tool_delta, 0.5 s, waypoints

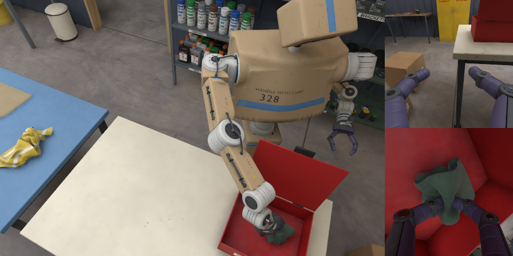R 315 965 246, 49 87 3, 81 -46 36, 3, tips 0 -11 143, 0 8 143. L 684 951 583, -29 17 -94, -96 -1 29, 58, tips 0 38 146, 0 -37 147. Base. Camera 1025, 1 80 60, 100 -1 0

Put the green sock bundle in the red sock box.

R501454512500500500497t500525486i500465476 L500500500500500500501t500501500i500499500 B500500500
